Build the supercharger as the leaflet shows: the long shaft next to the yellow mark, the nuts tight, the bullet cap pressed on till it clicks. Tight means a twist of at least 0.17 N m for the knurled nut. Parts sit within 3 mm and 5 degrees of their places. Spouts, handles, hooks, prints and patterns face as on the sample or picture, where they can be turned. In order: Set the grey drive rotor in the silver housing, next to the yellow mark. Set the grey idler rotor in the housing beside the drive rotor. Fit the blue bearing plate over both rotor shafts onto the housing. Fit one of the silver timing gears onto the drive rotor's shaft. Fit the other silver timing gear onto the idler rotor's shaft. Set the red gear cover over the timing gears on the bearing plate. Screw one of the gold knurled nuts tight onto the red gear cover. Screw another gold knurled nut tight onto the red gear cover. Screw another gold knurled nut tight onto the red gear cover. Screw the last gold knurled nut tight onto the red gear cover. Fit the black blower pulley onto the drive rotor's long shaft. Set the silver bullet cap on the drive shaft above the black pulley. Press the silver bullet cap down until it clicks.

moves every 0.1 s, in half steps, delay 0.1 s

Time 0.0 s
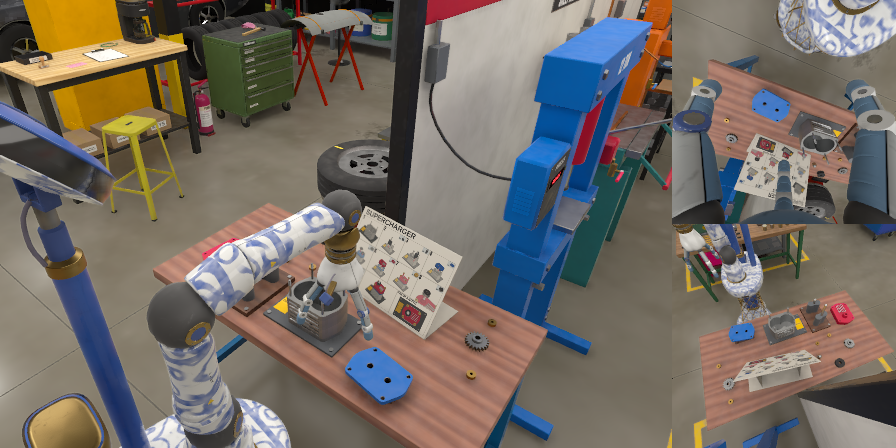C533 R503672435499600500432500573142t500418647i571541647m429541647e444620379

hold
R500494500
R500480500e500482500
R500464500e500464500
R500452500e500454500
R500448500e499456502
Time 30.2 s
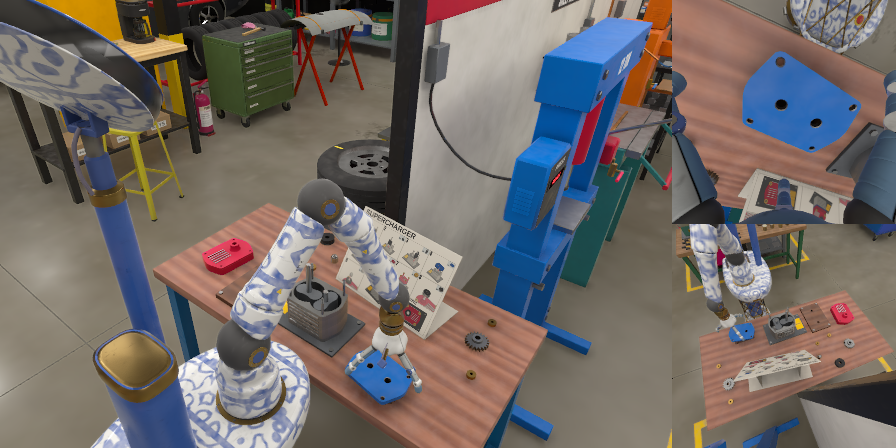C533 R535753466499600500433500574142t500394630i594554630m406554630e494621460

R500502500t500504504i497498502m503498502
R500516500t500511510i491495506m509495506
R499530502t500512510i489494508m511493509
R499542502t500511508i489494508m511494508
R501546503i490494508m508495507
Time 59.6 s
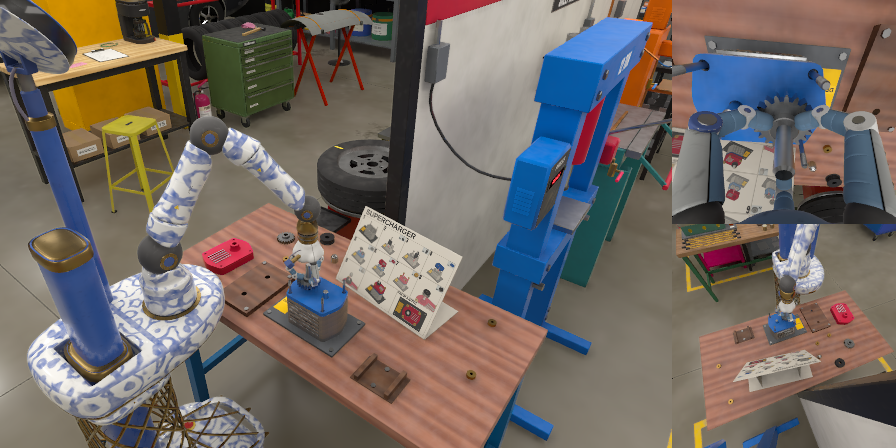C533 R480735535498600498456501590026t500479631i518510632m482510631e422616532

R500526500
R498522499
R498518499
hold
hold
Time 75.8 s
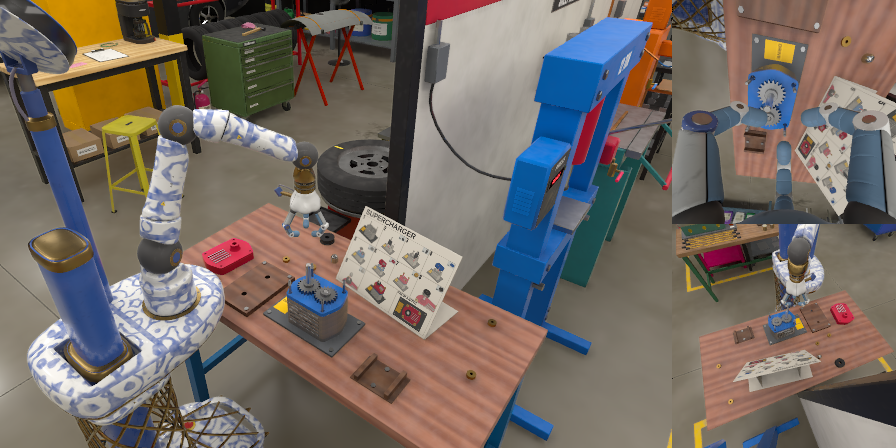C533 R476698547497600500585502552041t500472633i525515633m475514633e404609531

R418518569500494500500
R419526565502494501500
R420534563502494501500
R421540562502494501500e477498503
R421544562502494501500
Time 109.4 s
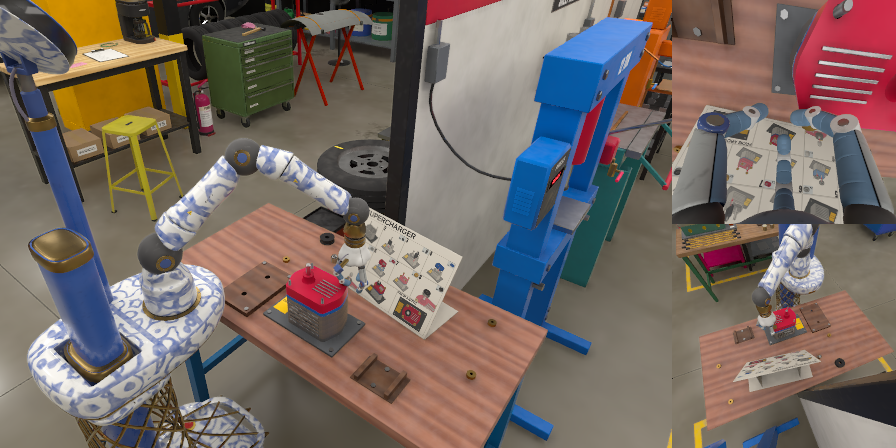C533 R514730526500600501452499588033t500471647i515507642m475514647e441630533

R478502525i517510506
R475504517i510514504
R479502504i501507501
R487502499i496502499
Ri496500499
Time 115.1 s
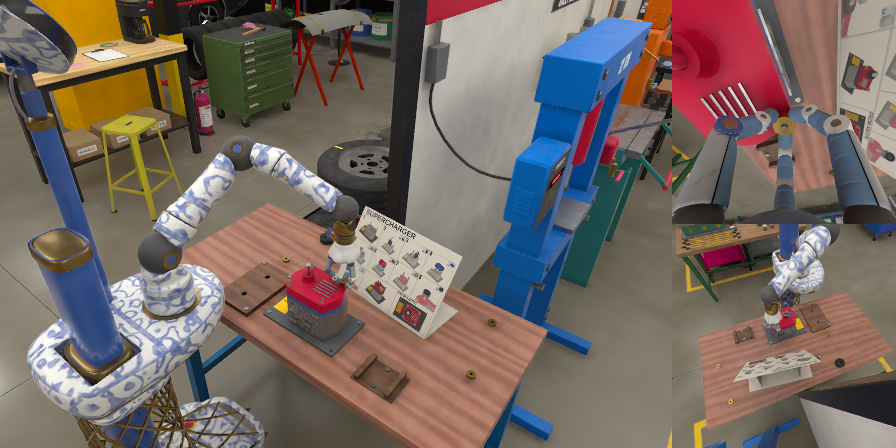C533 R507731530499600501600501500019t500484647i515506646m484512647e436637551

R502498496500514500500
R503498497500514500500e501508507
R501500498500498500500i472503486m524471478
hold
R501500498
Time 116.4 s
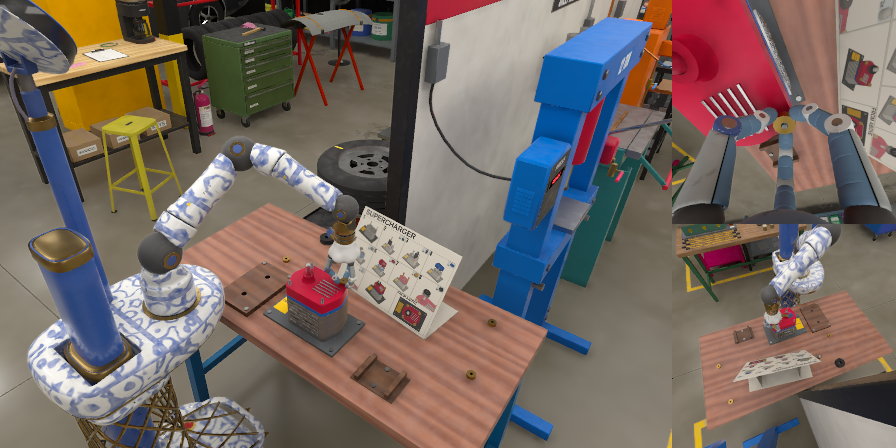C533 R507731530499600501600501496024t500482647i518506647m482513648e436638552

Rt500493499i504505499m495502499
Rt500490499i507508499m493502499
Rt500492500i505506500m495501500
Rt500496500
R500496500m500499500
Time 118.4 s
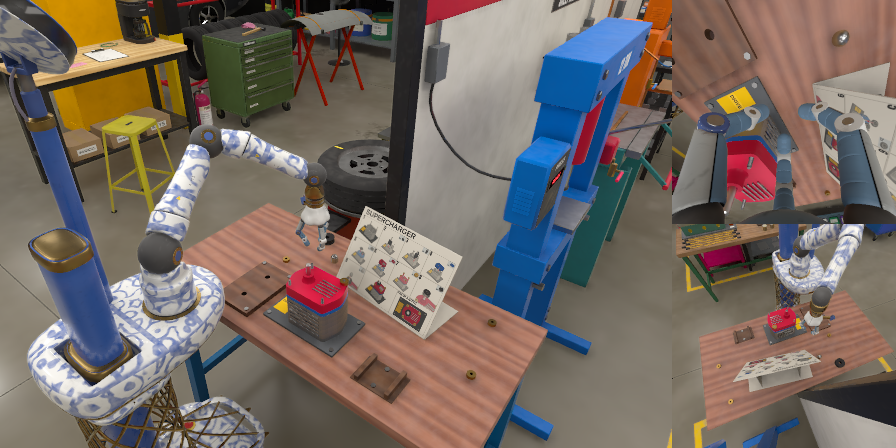C533 R483730578499600500600501495039t500472646i524513647m476514647e410636568

R439548580e459522528
R439552576e459526528
R438556573e461528529
R440560568e464532528
R442566562503500499500
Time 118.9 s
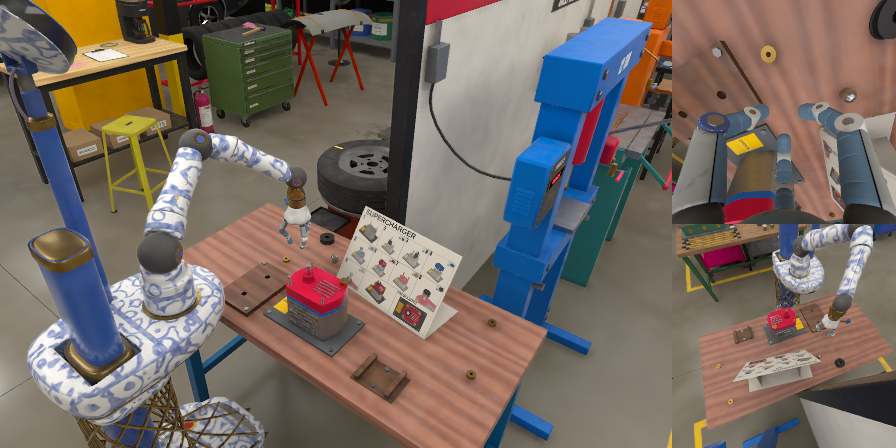C533 R466744598499600500600501494039t500472646i524513647m476514647e399643576

R449570552
R457568538
R475554522500502500500
R490538509
R497518503
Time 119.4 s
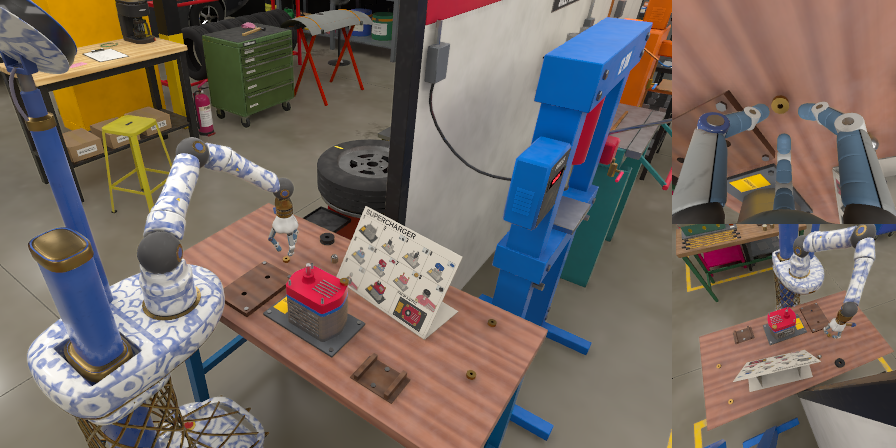C533 R456761608499600500600501493039t500472646i524513647m476514647e394652582

hold
hold
hold
R499510497
R498520495
R498530495
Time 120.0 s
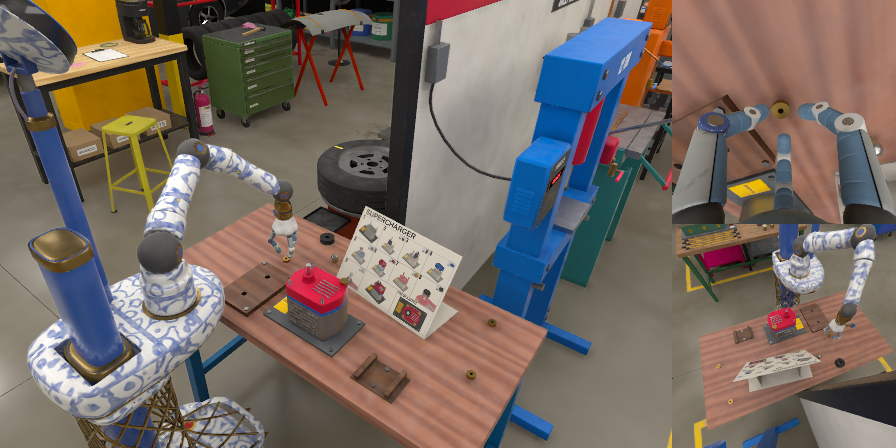C533 R455763608499600500600501493039t500472646i524513647m476514647e394653582

R497532497e502524510
R498530499
R498522499
R500510500
hold
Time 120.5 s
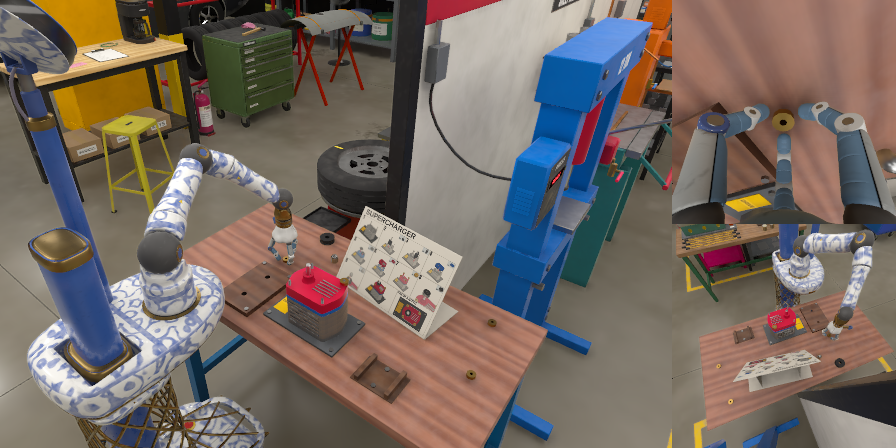C533 R455770607499600500600501493039t500472646i524513647m476514647e395658584

R500500500
Rt500502500i497499500m503498500
Rt500508500i492496500m507496500
Rt500511500i489494500m510494500
Rt500512500i490494500m510494500
Rt500502499i496497498m504497498
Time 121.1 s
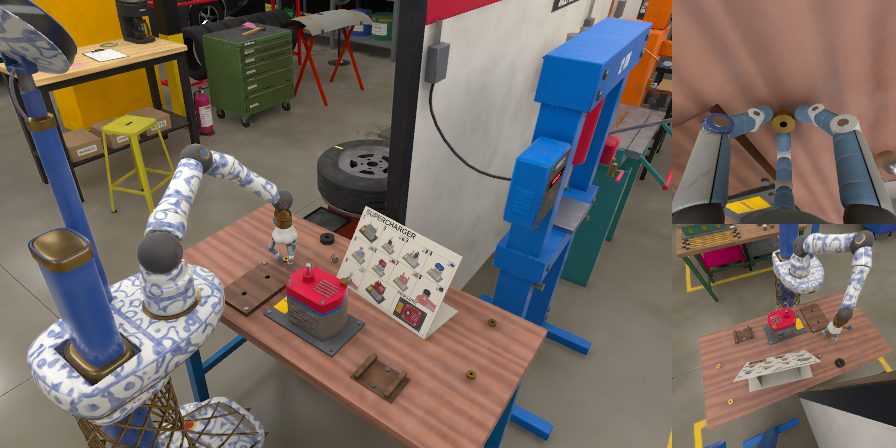C533 R455771607499600500600501493027t500479647i518511647m481511647e395658584

Rt500504497i492495495m508495495
Rt500508495i488493492m512493492
hold
Rt500509496m511494495
hold
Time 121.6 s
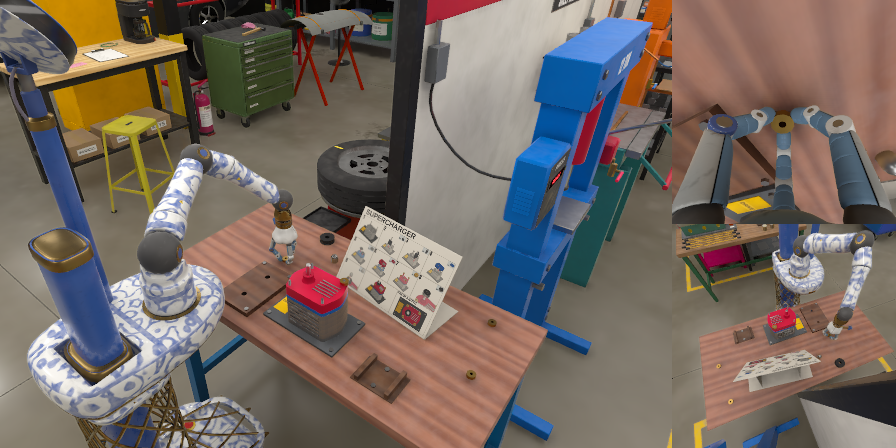C533 R455771607499600500600501493021t500480646i515508646m484509646e395658584

Ri490494495m510494495
Rt500509496
hold
R501496498
R501484498499502502500
R502466496499504502500
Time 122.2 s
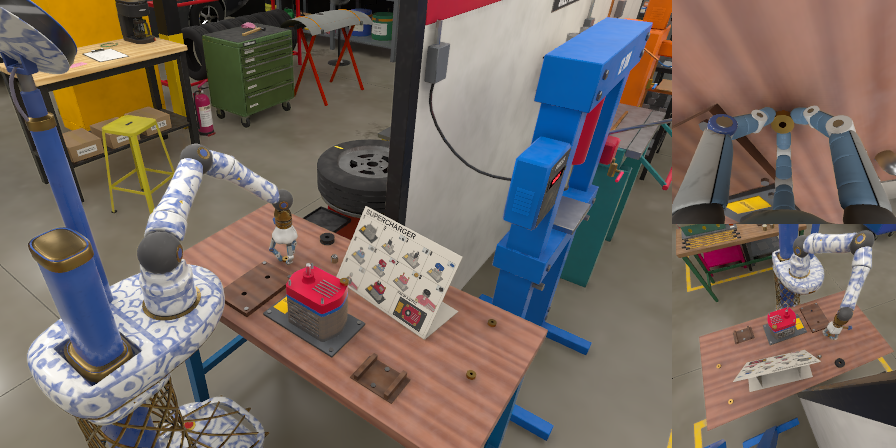C533 R455771607499600500600501493021t500480646i515509646m484509646e395658584

R507438483500508500500
R515418470500510500500
R528414451500512500500
R535420439498512499500e505452474
R543428431498510499500e513460475
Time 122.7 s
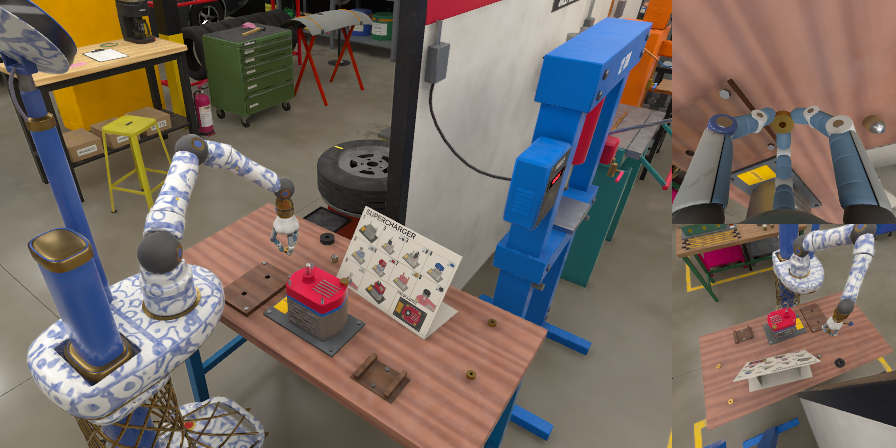C533 R458755601499600501599501486021t500480646i515509646m484509646e394647579

R549434427499510502500e525466474
R557442424499512502500
R559448423498512499500
R559452423498510499500
R562456422498510499500
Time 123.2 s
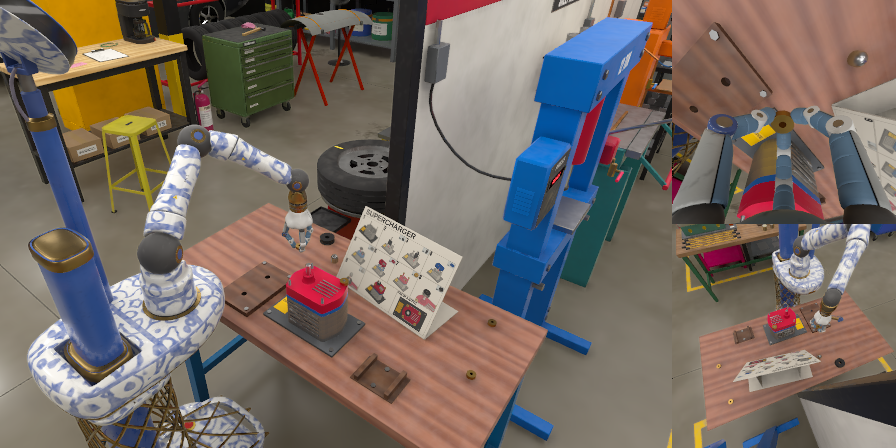C533 R472738583499600500597501476021t500480646i515509646m484509646e401637572

R565458421498512499500e548492479
R565462419500512500500e550498480
R564464419500510500500
R563466416498510499500i491493495m510493494
R561468415498512499500
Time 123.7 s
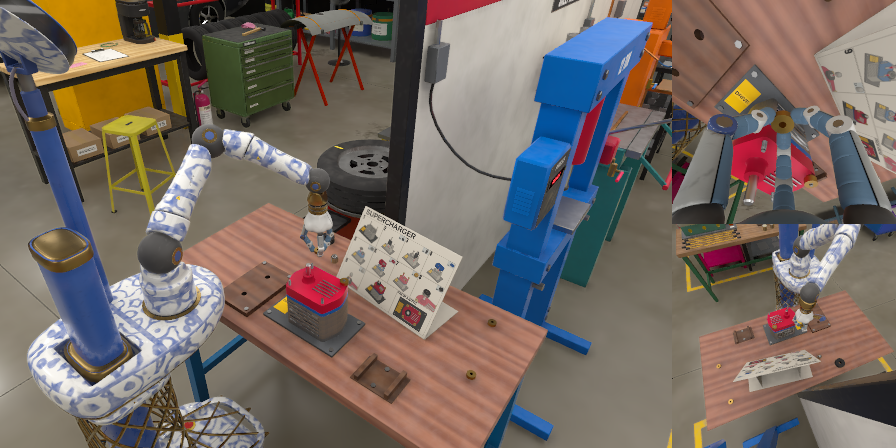C533 R489727562499600500594501467021t500480646i515509646m484509646e414635565

R558472412500512500500
R551474407500510500500e554504467
R542478403498510499500
R528482401498512499500
R511488398500512500500
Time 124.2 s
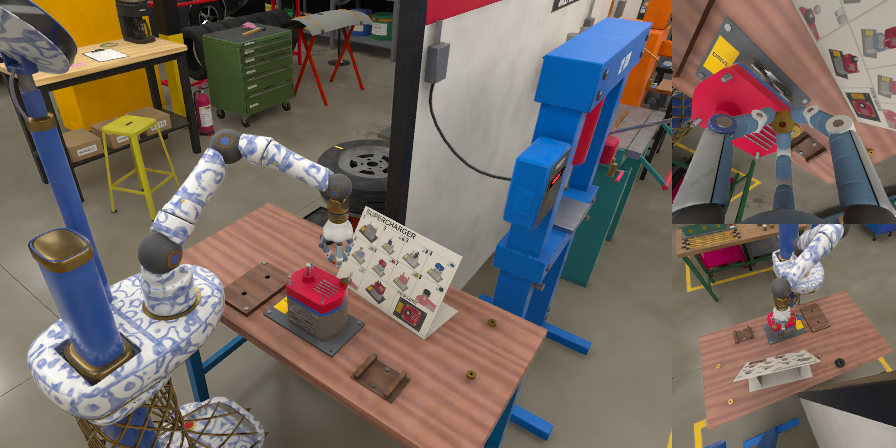C533 R503720539499600500591501458021t500480646i516508646m484509646e428635556

R485494400500510500500
R461502409498510499500e496480479
R443508425498510499500e483478488
R437512444500512500500e477476492
R448512464500512500500
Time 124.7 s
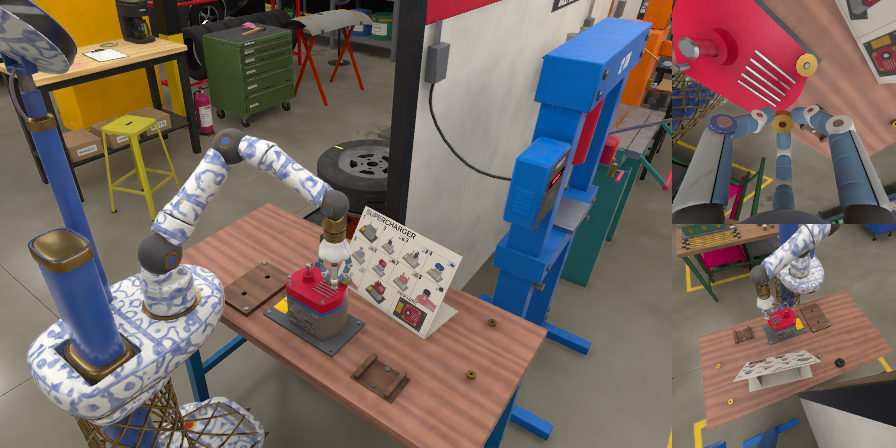C533 R499719514500600500586500449021t500480646i516508646m484509646e430630549

R465510480497510501500
R483506493497506501500
Rt500510495m509493495
hold
hold
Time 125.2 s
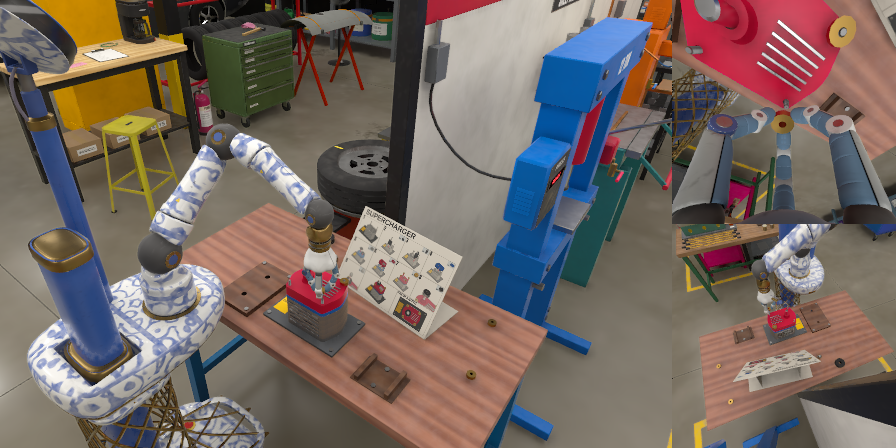C533 R491722509500600500582500443021t500480646i516508646m484509646e427627548

R502502501
R502506501502500501500
R504510502504500502500
R504510502
R504510502504500502500
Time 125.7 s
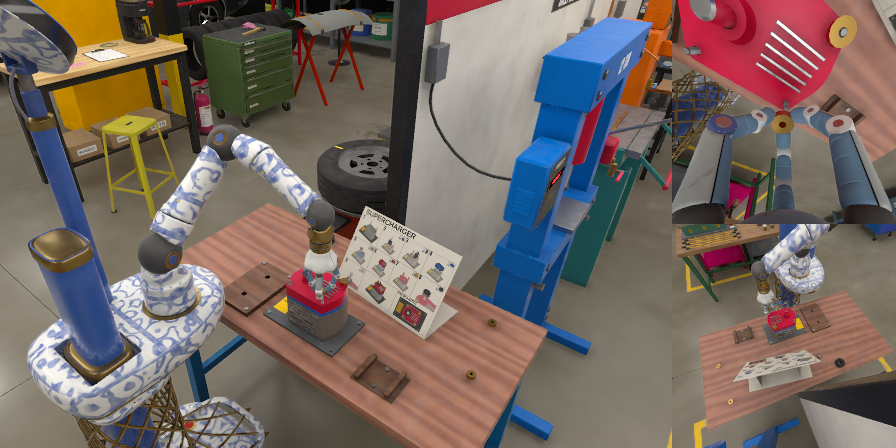C533 R491723509499600501582501443021t500480646i516508646m484508646e428628548

R502510501
R503510499504502502500
R502510501
R502512501
R502512501
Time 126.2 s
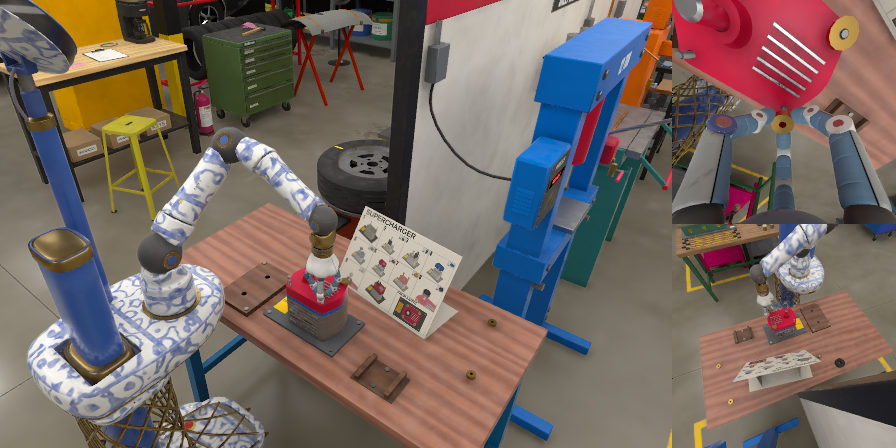C533 R492726509498600503581504442021t500480646i516508646m484508646e431629547

R500510500
R500510500
R500510500
R500510500
R500508500
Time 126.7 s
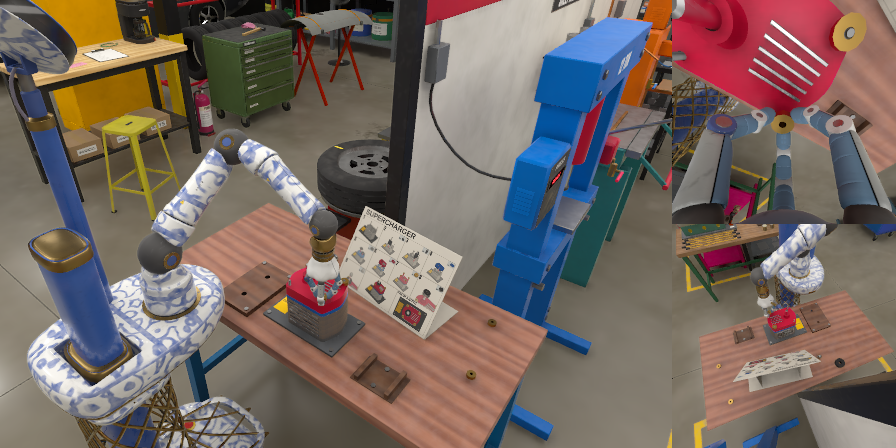C533 R492729509498600503581504442021t500480646i516508646m484508646e432630547

hold
hold
hold
R497496501498500499500t500506497i494495497m506495497
R496494500496500498500t500502499i499499499m501499499
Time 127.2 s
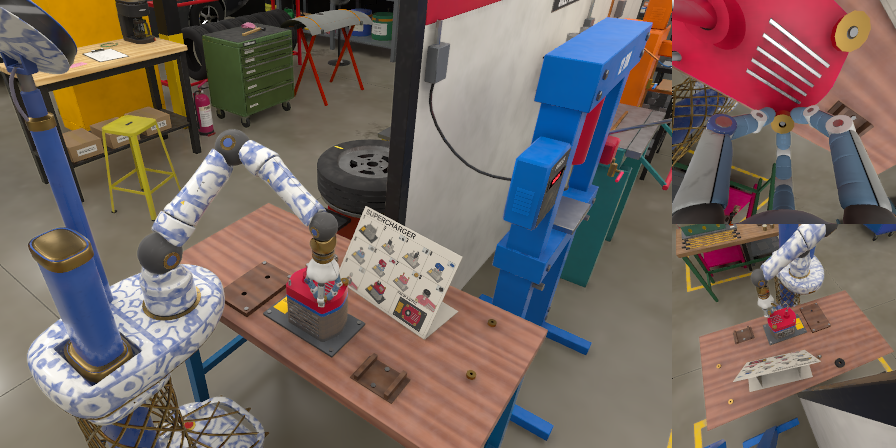C533 R492730509498600503581504442021t500480646i516508646m484508646e433631547

R488494497496500498500t500499500i501500500m499500500
R482496492496500498500t500498500i501500500m499500500
R482498481t500497500i500499499m498500500
R486500472t500497500i497498498m497502500
R485500469t500493500i499501497m493504500e503496493
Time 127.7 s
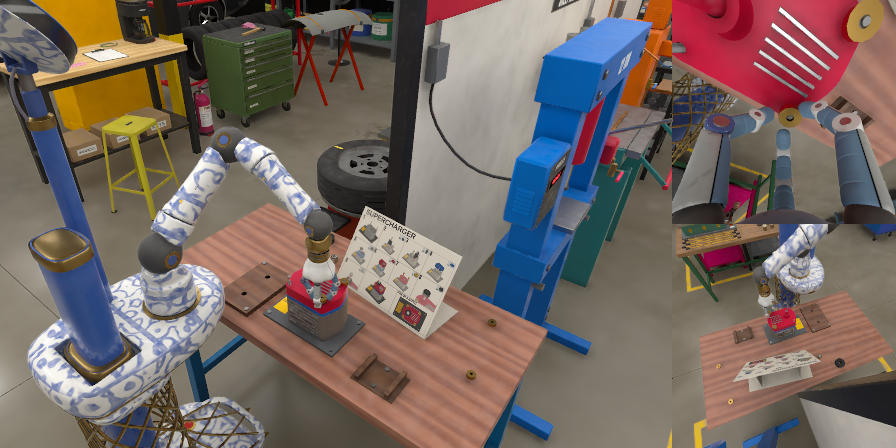C533 R490729507500600501581501442032t500478646i527513649m483509646e430629548

R477500473t500494501m493504501e498496495
R470500485m494504501
R469500495500498500500t500498501i497496498
R472500510i498495498
R474500519
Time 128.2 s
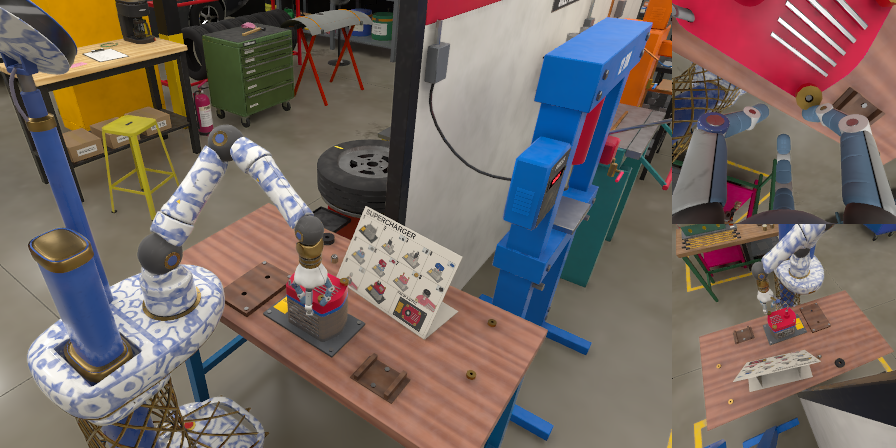C533 R484729502500600501581500442042t500472647i524519646m475514647e429627546

R484500528i501495499
R495502533i504496501
R509502530i507497502
R519502526i509498503
R528502516i510501504
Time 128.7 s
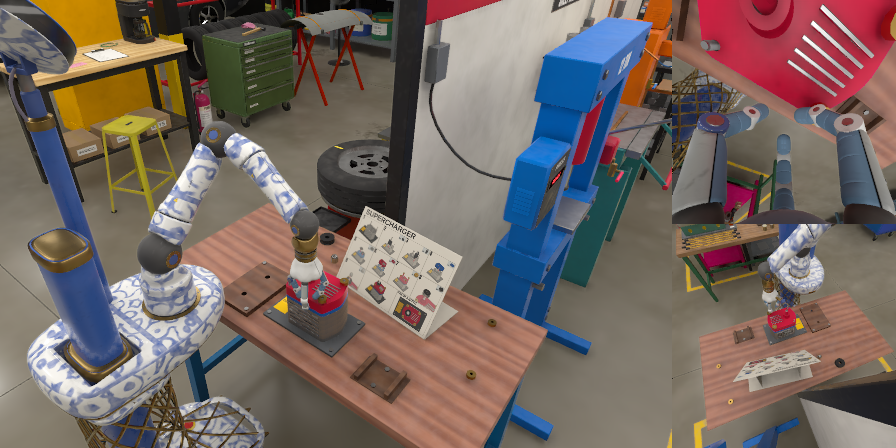C533 R482729509500600501582500442037t500471647i520510643m475514647e424626548

R531502505i509504504
R528500490i506504503
R522500484
R513500475i501502501e520508494
R504500471i499502500
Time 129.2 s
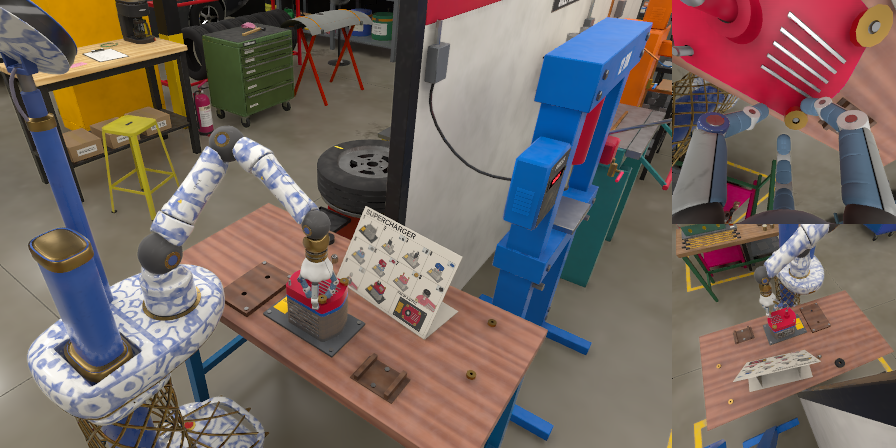C533 R489730508499600501582501443045t500471647i531513648m475514647e429629548

R490500472i496501499
R482500477i493501498
R474500484i491499498
R469500495i490497497
R470498509i491494497
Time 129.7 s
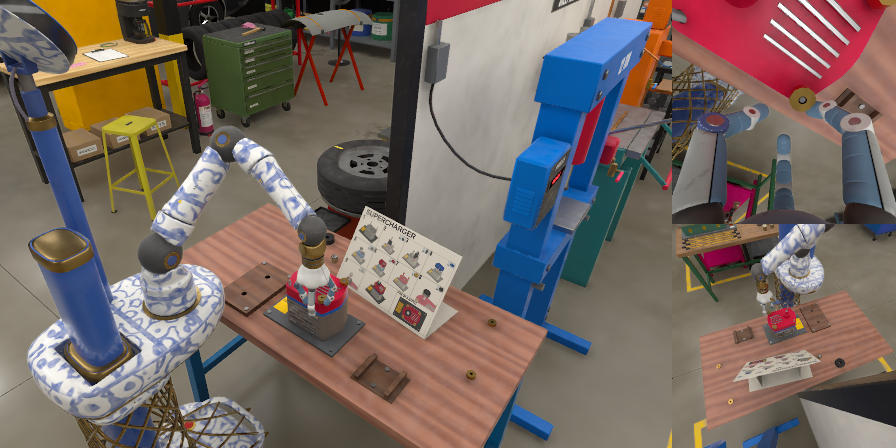C533 R485730502500600501582501442045t500471647i528520648m475514647e430628546

R474500519
R485500529i497495499
R495500533i501496500
R508502532i505498502
R519502528i508499503
